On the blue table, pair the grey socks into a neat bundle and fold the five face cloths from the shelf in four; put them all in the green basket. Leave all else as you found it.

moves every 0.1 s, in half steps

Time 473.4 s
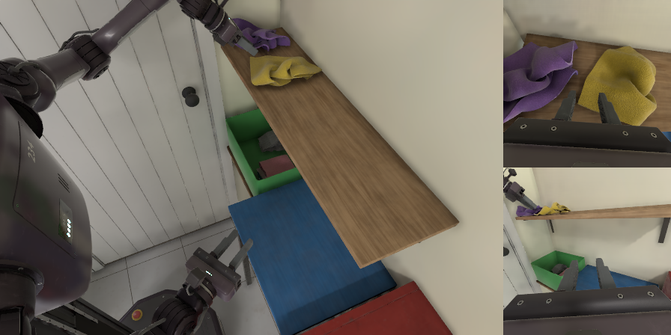C553 R488669331558510581582500442030e413645208 L496642472566574511530488405038e389618433

hold
L498498495
hold
hold
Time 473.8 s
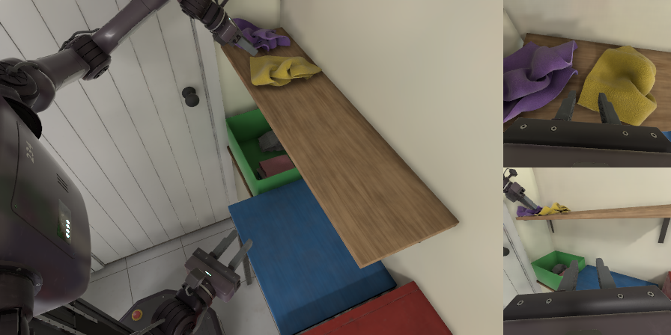C553 R488669330558509581582500442030e413645208 L496642472566574511530488405038e389618433

L502502501
L503508503
L503514503
L503518503
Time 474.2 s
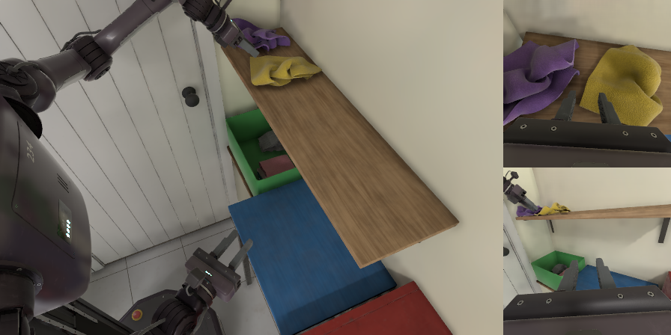C553 R488669331558509581582500442030e413645208 L497645473566574511530488405038e390619433

L502520501501500498500
L501518498
L499512497
L497508497
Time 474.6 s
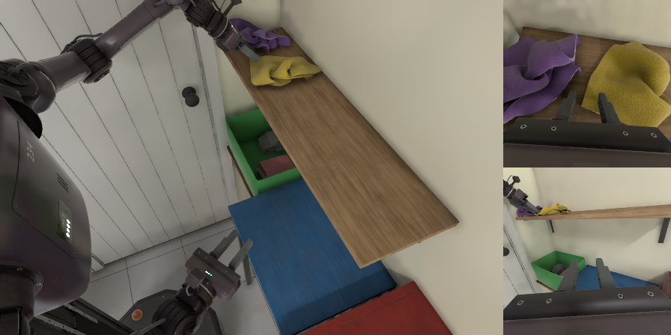C553 R488669331558509581582500442030e413645208 L497649474567574511530488405038e389620433

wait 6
L498496495
hold
hold
hold
L499498497
